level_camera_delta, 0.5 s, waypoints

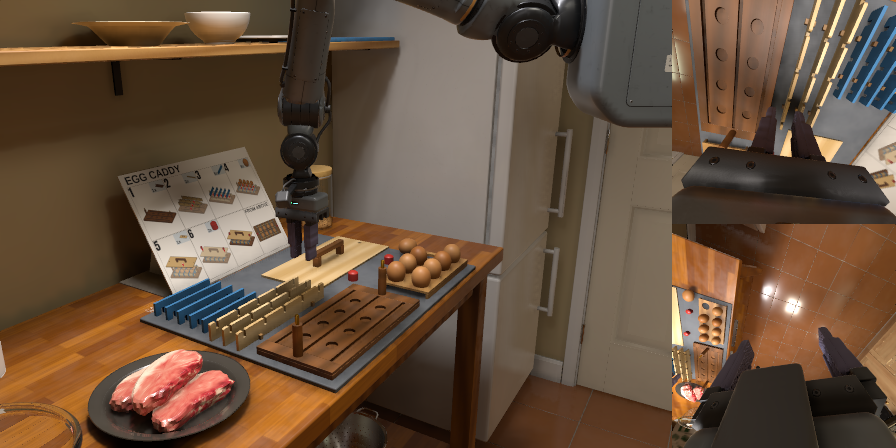R 600 115 1367, 0 100 0, 100 0 -6, 94. L -69 414 1119, 1 100 0, -87 1 49, 24. Base. Camera 559, 0 30 95, 100 1 0

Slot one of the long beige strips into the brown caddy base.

R500500500 L459579460500508501500 B500500500
